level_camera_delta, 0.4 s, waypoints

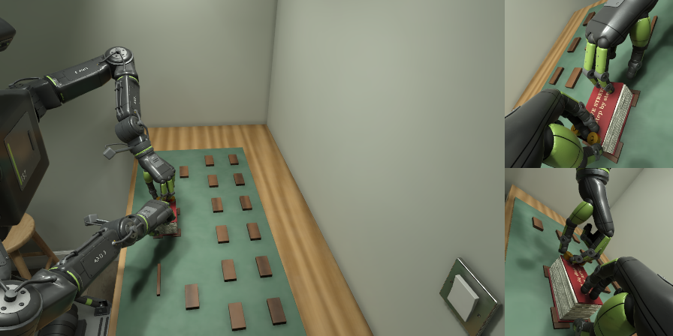R -222 704 790, 15 89 44, 28 -46 84, 34, tips 15 22 124, 24 71 125, 6 71 125, -10 40 66, -21 39 59. L -245 690 895, 0 100 0, -88 0 48, 13, tips 15 -32 125, 24 -60 125, 6 -60 125, -10 -40 66, -21 -39 59. Base. Camera 1587, 3 53 84, 100 -6 0

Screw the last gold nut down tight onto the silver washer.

R500504499499500501499t500500500m501497500r500500500l500500500 L500502500500512500487t503474490i498513496m499511495r500500497l500500498 B500500500
